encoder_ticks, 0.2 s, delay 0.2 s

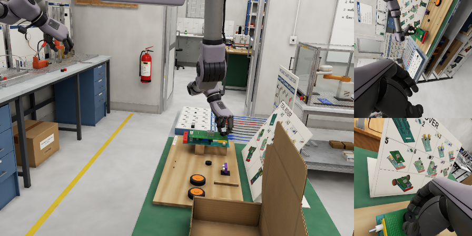R joints 1 5 68 -13 -101 149, 280 -392 115, 0 0 -100, -86 -51 0, 22, tips 16 28 124, 22 66 125, 5 65 126, -12 43 56, -28 40 51. L joints -22 69 113 -80 41 68, 400 310 431, 65 0 -76, 14 98 11, 24, tips 15 -27 124, 22 -66 125, 5 -67 125, -11 -40 66, -27 -38 59. Torso joints 789. Base. Camera -978 39 597, 94 -16 -31, -15 -99 6
2063,2108,2824,1895,896,3744,22,16,28,124,22,66,125,5,65,126,-12,43,56,-28,40,51,1799,2838,3329,1134,2513,2818,24,15,-27,124,22,-66,125,5,-67,125,-11,-40,66,-27,-38,59,789,0,0,2048

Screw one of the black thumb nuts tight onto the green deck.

1914,2067,2942,1648,1160,3331,28,16,25,124,22,68,125,5,68,125,-12,41,61,-28,39,55,1798,2838,3329,1134,2513,2818,25,15,-27,124,22,-67,125,5,-67,125,-11,-40,66,-27,-37,59,789,0,0,2048
